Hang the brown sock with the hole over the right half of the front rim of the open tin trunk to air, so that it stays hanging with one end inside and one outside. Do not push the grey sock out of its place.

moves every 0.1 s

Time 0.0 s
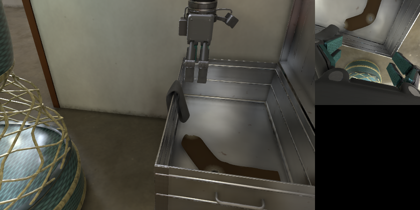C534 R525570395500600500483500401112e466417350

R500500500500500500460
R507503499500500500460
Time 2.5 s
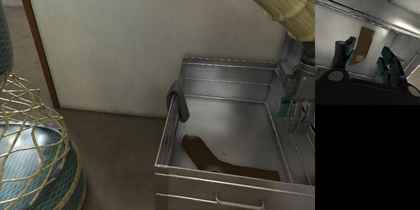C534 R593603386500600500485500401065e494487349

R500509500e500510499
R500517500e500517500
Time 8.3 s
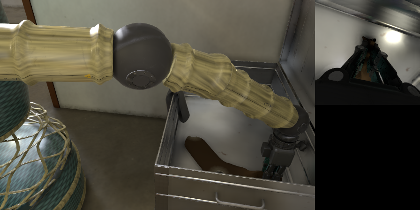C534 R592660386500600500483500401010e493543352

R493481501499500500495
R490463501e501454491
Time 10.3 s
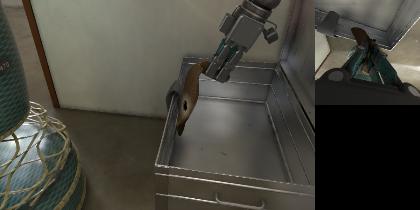C534 R536566390462592507482500402010e469457329

R467456503502500509500
R463461505502500509500e481479488
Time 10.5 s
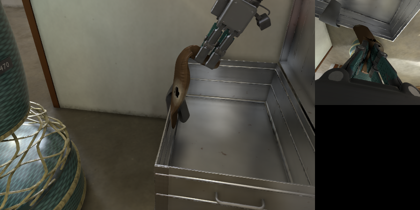C534 R528557390456590508482500402010e464452327

R457467506501500509500e481480487
R453474508501500509500
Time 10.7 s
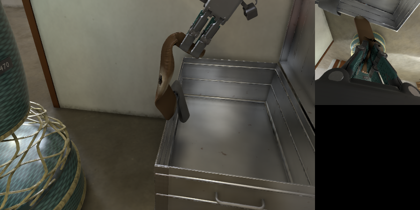C534 R519550392451587508482500402010e460447325

R452481508502500508500
R458489508502500507500
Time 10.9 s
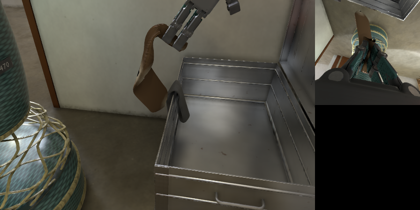C534 R508547393447584509482500402010e456443322

R467494507501500506500
R482497504
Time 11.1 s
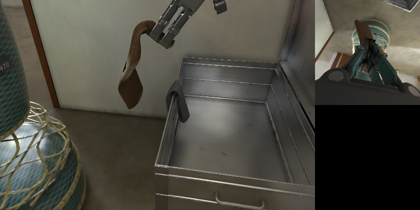C534 R502546395444582510482499402010e453441322

hold
hold
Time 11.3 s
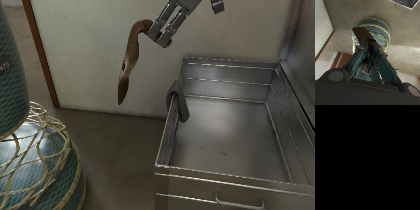C534 R502546395444582510482500402010e453440321

hold
hold
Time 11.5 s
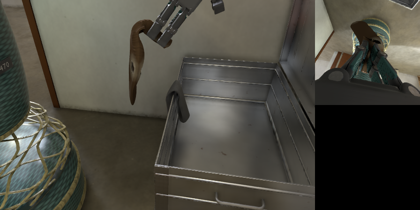C534 R502546395444582510482500402010e453440321

hold
hold
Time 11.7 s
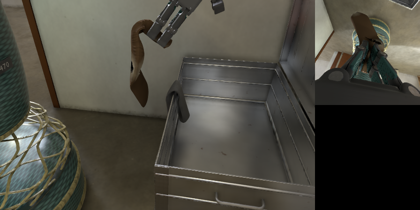C534 R502546395444582510482500402010e453440321

hold
hold
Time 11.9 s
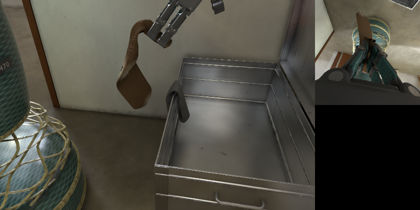C534 R502546395444582510482500402010e453440321

hold
hold
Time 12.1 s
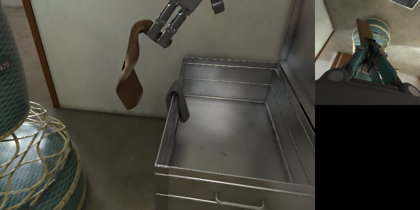C534 R502546395444582510482500402010e453440321

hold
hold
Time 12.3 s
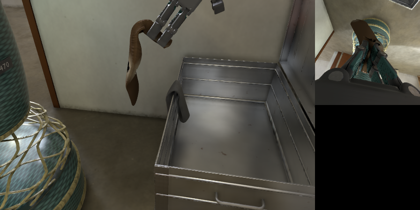C534 R502546395444582510482500402010e453440321

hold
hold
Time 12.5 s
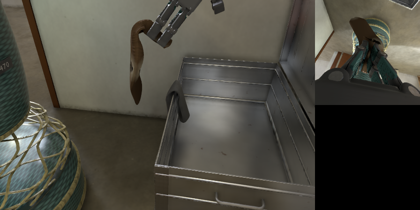C534 R502546395444582510482500402010e453440321

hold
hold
